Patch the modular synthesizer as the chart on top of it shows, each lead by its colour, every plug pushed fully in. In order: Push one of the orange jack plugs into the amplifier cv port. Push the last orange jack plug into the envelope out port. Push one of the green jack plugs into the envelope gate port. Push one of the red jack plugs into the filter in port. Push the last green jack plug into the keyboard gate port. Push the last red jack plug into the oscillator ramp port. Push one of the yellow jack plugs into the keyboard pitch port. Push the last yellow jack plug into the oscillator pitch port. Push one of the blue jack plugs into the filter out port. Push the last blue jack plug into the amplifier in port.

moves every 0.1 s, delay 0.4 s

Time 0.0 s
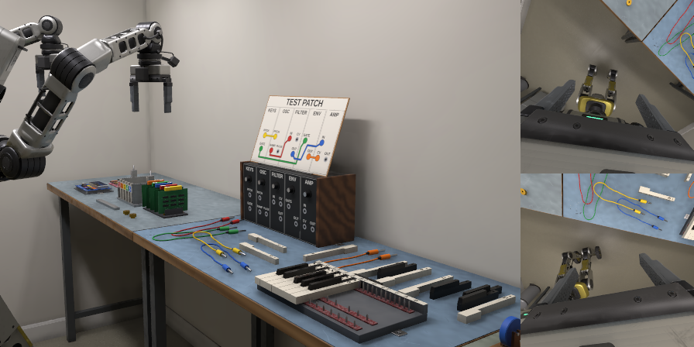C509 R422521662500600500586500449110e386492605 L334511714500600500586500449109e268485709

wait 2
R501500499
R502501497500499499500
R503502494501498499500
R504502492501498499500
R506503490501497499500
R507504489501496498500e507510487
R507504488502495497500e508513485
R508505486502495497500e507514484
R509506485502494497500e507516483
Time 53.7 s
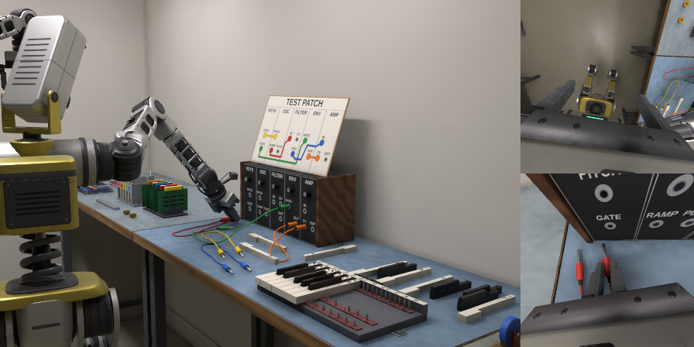C509 R477618746543577548574501433012e413520694 L330511672500600500592500540109e296485615

R518472460499506501500
R524481460499507501500e517478478
R528493464500508500500e516491489
R529502470500508499500
R526507480500507499500
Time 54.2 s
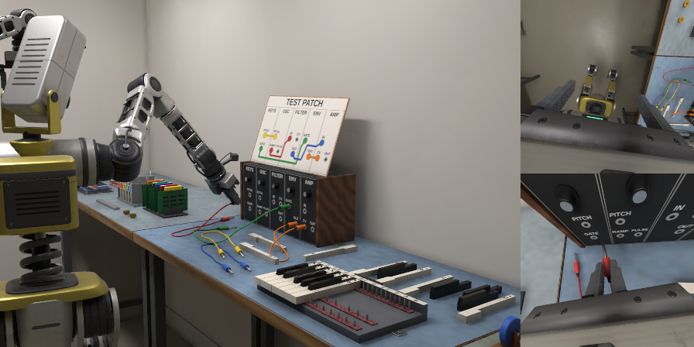C509 R481598731546577544569501427012e415500681 L330511671500600500592500540109e296485615

R521509488500506499500
R514507495500504500500
R508505500500502500500
hold
hold
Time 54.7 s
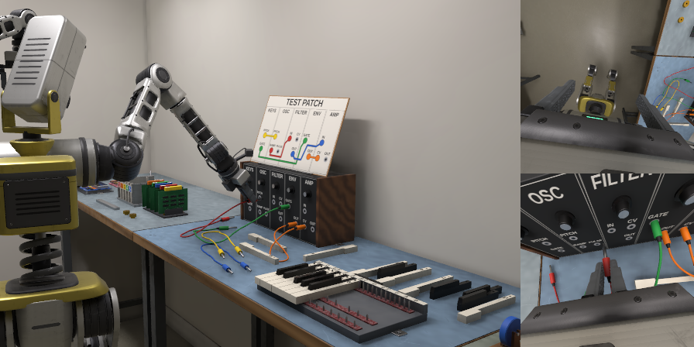C509 R495597715551577537558500419012e423501680 L330511671500600500592500540109e296485615

hold
hold
R502500501
R503500503
R505500504
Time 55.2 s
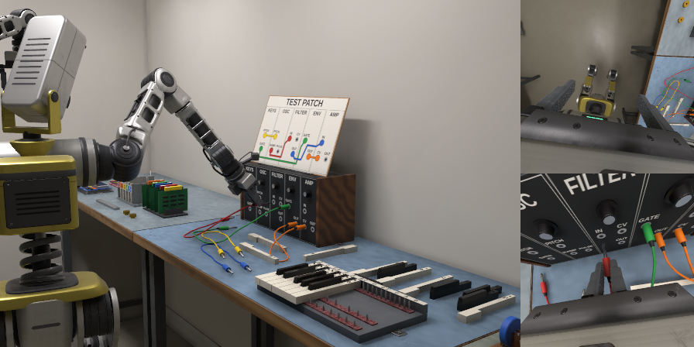C509 R498599715553577536556500417012e424502681 L330511671500600500592500540109e296485615

R507500505
R509500506
R511500507500500499500
R512500509501500499500
R512500510
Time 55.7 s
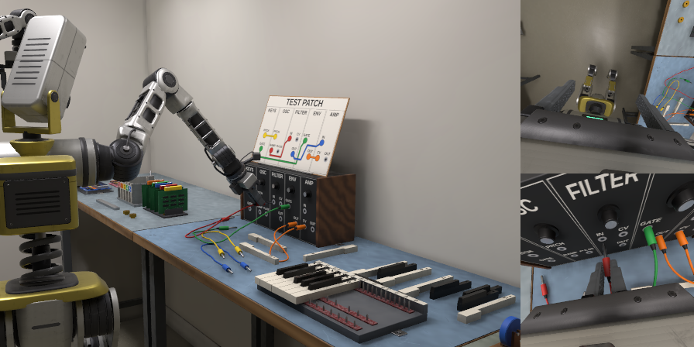C509 R500599716553577536556500417012e427502680 L330511671500600500592500540109e296485615

R513500511
R514500512502500499500
R514499512
R512499512
hold
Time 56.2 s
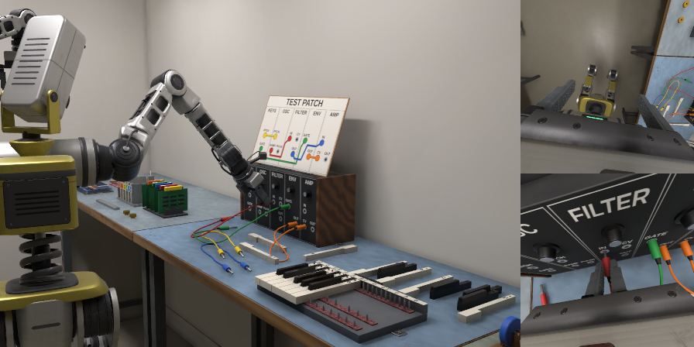C509 R505599720553577536556500417012e434503678 L330511671500600500592500540109e296485615

R508499509
hold
hold
R506499506
R504500504501500499500
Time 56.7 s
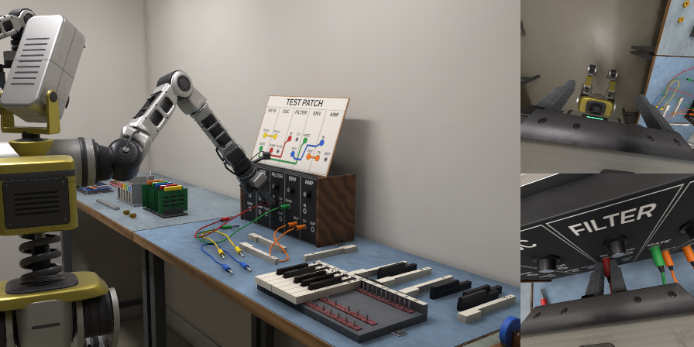C509 R507599721553577536555501417012e437504677 L330511671500600500592500540109e296485615

R502500502
R500500500500500500500
hold
hold
hold
hold
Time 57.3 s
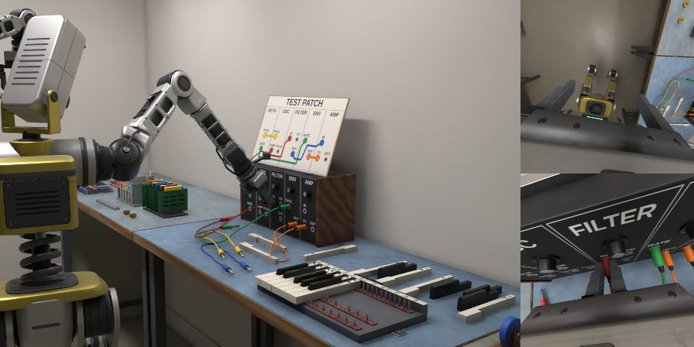C509 R507599721553577536555501417012e437503677 L331511671500600500592500540109e296485615

R500500500500501500515
hold
R500500500500500500500
hold
R499499499
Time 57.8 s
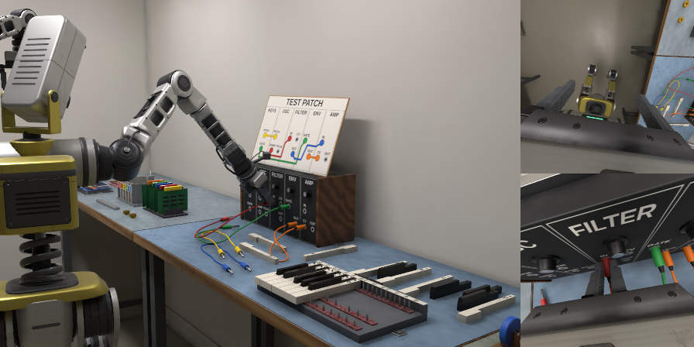C509 R507599721553577535555501416026e437503677 L330511671500600500592500540109e296485615

R497497498
R493494498
R487492498
R479491499500501500500
R471491500500503500500
R463494504500504500500
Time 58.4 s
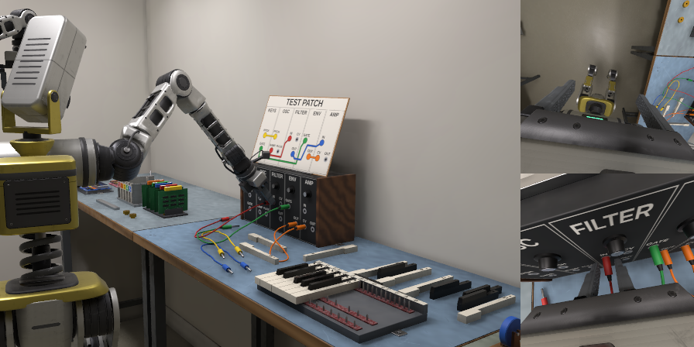C509 R506598721553577535555501416027e435502677 L330511671500600500592500540109e296485615

R457499508499504499500
R455507512499505499500
R456515514500506500500
R461521515500506500500
R469524514500506500500
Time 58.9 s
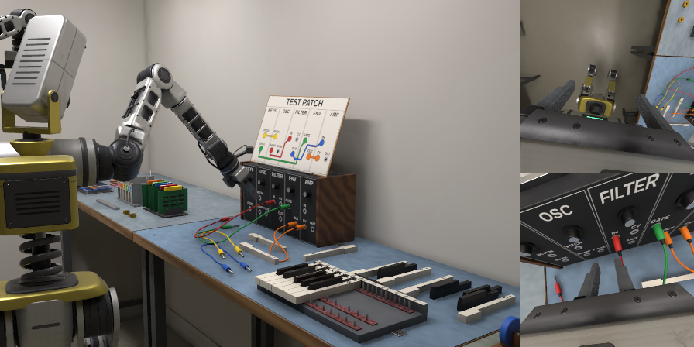C509 R489594722555577533551500414027e416499680 L330511671500600500592500540109e296485615

R478523512500505500500
R487520508500504500500
R493515505501503500500
R498510503501502501500
R500505502500501501500
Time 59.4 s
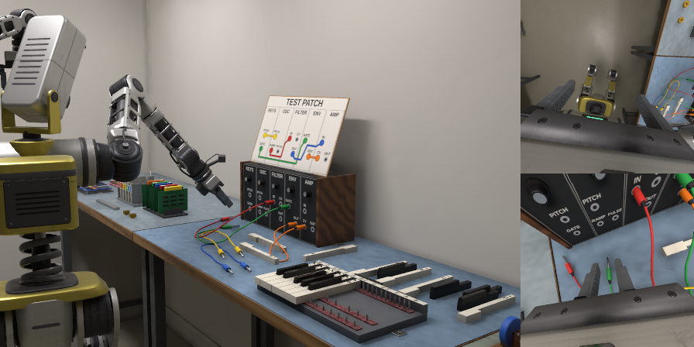C509 R470605729559576526541500409027e397509687 L330511672500600500592500540109e296485615

R501502500
hold
hold
R501505499500501500500
R503511498
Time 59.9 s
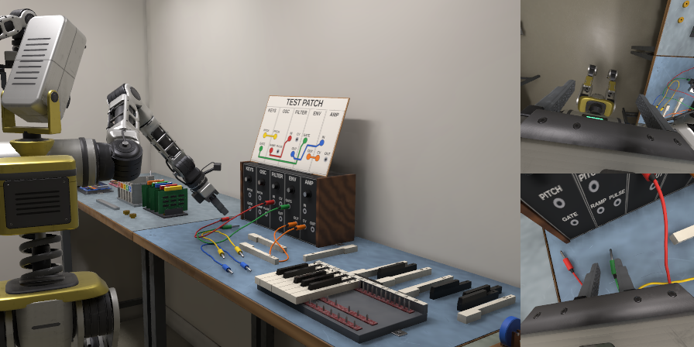C509 R469610730559577524538500407027e396514690 L330511671500600500592500540109e296485615

R504518498500502499500
R505522498
R503521498500501500500
R502517498500501500500
R501511499
R500507500
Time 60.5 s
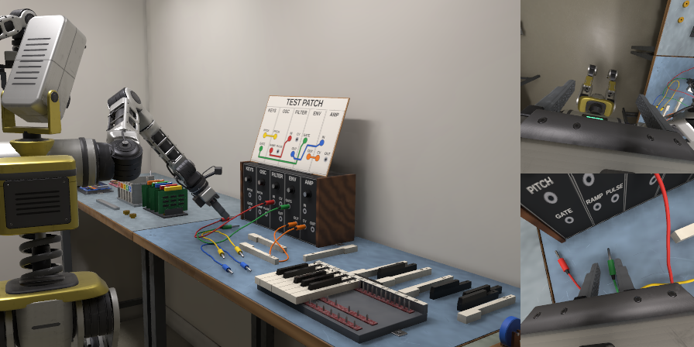C509 R470617729561576523535500406027e395521693 L330511671500600500592500540109e296485615

hold
hold
hold
R500500500500500500473
hold
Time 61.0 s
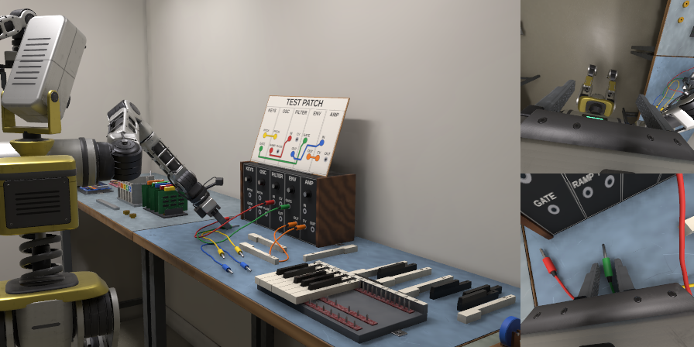C509 R471622729561576522535500406027e394527695 L330511671500600500592500540109e296485615

hold
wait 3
R500497500
R501493502
R502486508500498500500
R504481514500496500500
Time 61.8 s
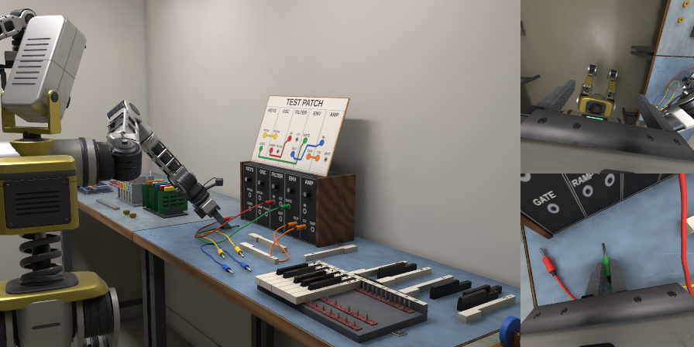C509 R471622729561576522535500406013e394527695 L330511671500600500592500540109e296485615

R507479521500493500500
R510481528501490499500
R511487527501489499500
R511494523500489499500
R508499516500491500500
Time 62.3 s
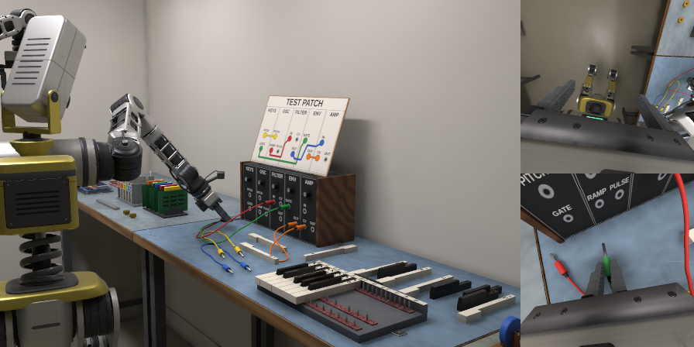C509 R472615735559576526540500408013e400519693 L330511671500600500592500540109e296485615

R505501508500494500500
R503501503
hold
hold
hold
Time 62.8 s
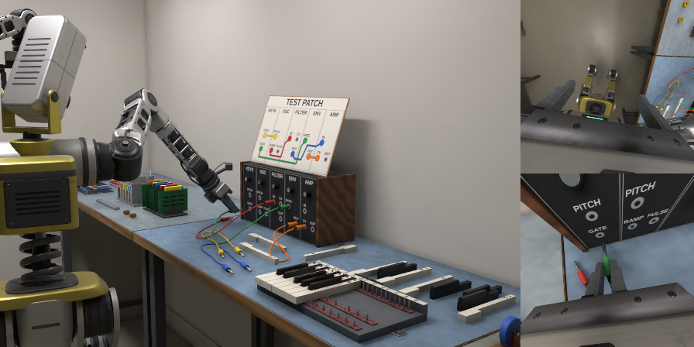C509 R477611745554576536556500417013e409518693 L331511671500600500592500540109e296485615

R501500501
R502500502
R505500504
R507500505500499501500
R509500506
R510499507
R511500508501500500500
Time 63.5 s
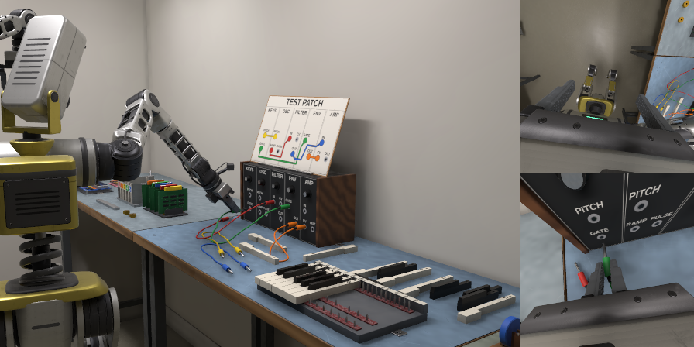C509 R478612746555575536556500417013e411518693 L330511671500600500592500540109e296485615

R513501509
R514501509
R514501510
R513501509501500499500
R510502508
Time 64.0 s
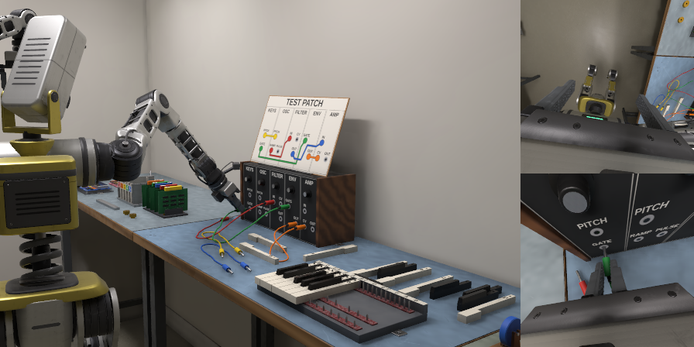C509 R483611749554576537556501417013e419519693 L330511671500600500592500540109e296485615

R507501505
hold
hold
R505501504501500499500
R503501503
